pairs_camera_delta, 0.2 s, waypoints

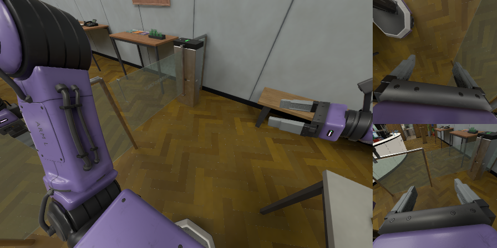R 279 -35 372, -69 -26 67, 68 -56 47, 94. L -516 50 415, 0 69 72, -86 -36 35, 94. Base. Head 30 46. Camera 608, 0 -69 -72

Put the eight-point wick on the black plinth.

R: position x=+0 y=+1 z=-3 rotation rx=+0.1 ry=+0.0 rz=+0.0 | L: position x=-1 y=+2 z=-1 rotation rx=+0.1 ry=+0.0 rz=+0.0 | base forward=+40 left=+0 turn_left=+0.0
